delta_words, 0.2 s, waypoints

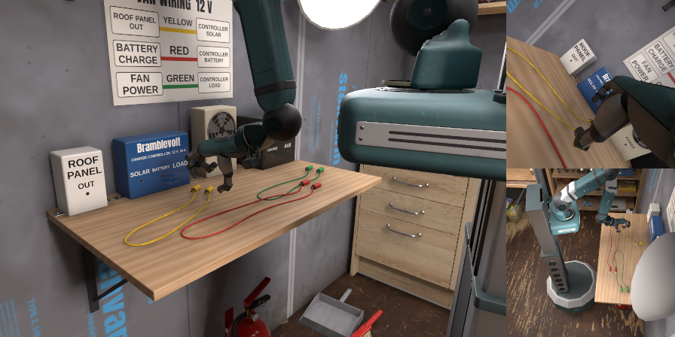R -104 246 769, -27 91 30, -86 -37 34, 39, tips 15 9 118, 15 81 115, 6 44 74. Base. Camera 322, 0 27 96, 100 -1 0

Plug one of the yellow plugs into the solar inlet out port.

R left 1 down 8 away 51 tipaway 5 ccw 2 tipright 10 close 13t501511488i502490493m500500500 B500500500
